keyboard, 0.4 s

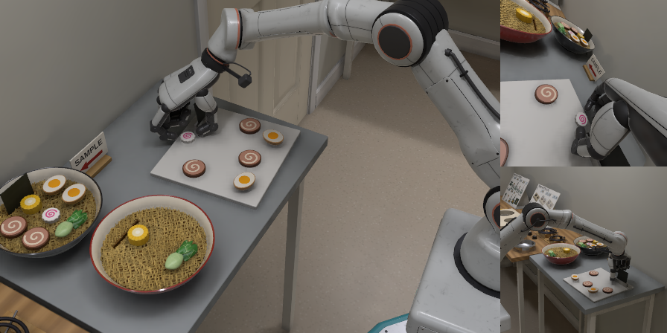R -158 940 1070, -1 100 0, -96 -1 -27, 25, tips 24 34 155, 24 99 156, 9 62 106, -14 57 94, -30 55 85. Camera 955, -1 70 72, 100 1 0

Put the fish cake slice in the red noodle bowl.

> f6 x2 thumb 0 4 0 index 0 -3 0
